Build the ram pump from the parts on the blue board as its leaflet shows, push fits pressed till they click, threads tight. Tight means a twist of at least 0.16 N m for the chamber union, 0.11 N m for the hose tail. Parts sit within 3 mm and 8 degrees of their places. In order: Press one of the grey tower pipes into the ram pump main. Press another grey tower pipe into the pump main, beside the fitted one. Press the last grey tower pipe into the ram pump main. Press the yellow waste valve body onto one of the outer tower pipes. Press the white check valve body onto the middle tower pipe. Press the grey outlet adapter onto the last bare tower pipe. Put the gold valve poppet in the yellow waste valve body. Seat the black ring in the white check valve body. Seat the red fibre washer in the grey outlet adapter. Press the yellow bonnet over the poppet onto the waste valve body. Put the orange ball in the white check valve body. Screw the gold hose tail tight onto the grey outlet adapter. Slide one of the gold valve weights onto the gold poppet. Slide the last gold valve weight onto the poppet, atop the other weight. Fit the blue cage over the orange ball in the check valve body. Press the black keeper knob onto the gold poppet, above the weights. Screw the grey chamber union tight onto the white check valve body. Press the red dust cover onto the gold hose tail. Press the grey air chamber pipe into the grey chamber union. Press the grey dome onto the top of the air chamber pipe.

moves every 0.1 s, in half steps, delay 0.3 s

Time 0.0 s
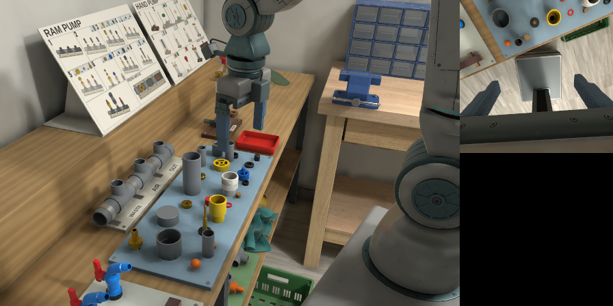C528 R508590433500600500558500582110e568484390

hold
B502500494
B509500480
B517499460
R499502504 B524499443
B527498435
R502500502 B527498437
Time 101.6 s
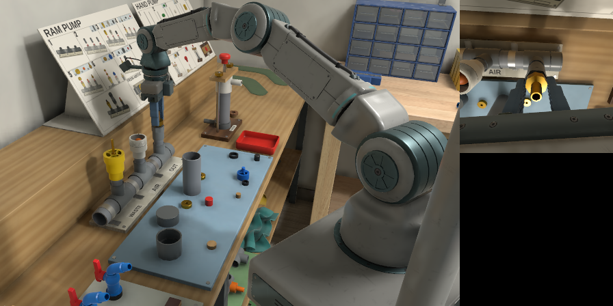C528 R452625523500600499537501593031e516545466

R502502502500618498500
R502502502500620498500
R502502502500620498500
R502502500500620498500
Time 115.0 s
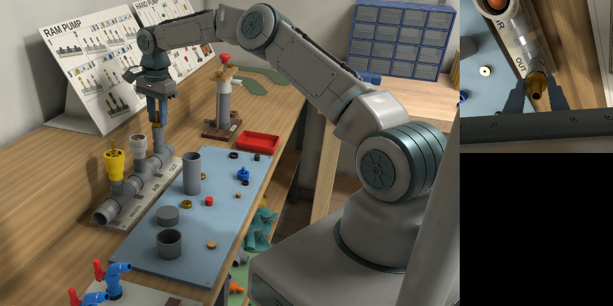C528 R452625523500600499432500574031e519546469

R500500500500620498500
R502500502500620500500
R502500502502618500500
R502500502502618500500
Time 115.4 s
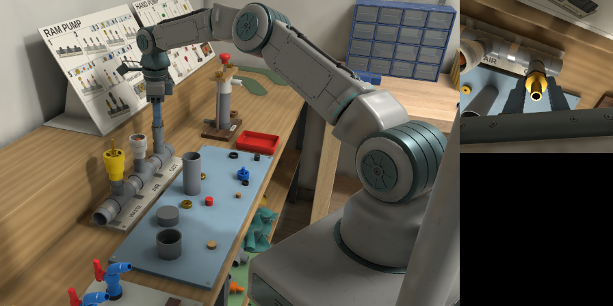C528 R452625523500600499509501600031e517546468

R502500502500620498500
R502500502500620498500
R502500502500620498500
R502500502502618500500
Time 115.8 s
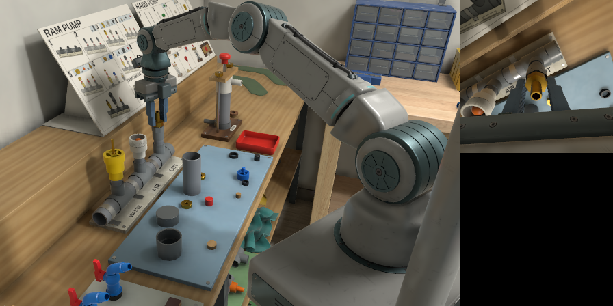C528 R452625523500600499580501560031e515544465

R502500502502618498500
R502500502500620498500
R502500502500620498500
R502500502500620498500
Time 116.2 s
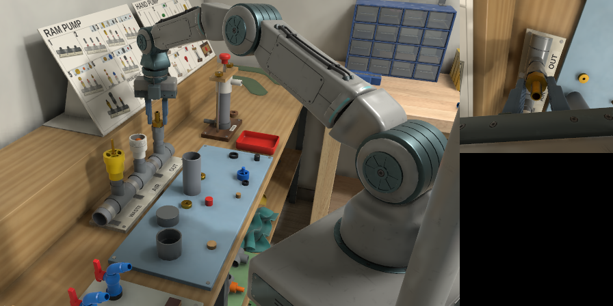C528 R452625523500600499598500482031e512544462

R502500500500616498500
R502500500500604498500
R502500500500586498500
R502500500500552498500
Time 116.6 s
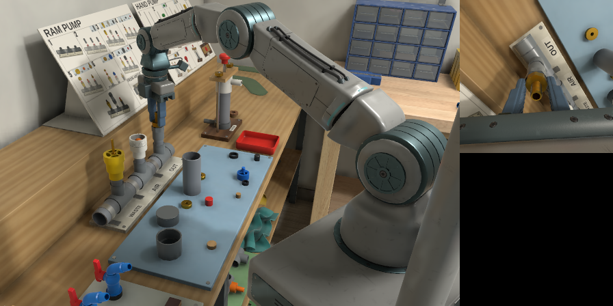C528 R451625523500600500553500415031e509544460

hold
hold
hold
R502500500500500500513
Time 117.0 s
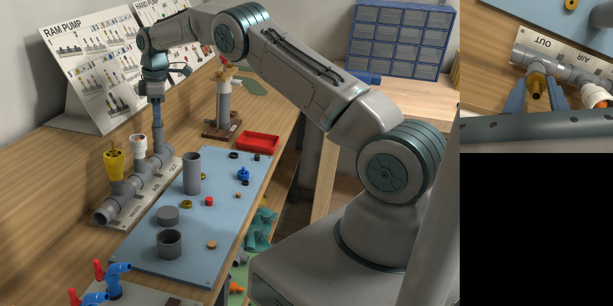C528 R451625523500600500514500401031e507544458

hold
R502500500
hold
R500500500500482500500
R500500500500452500500
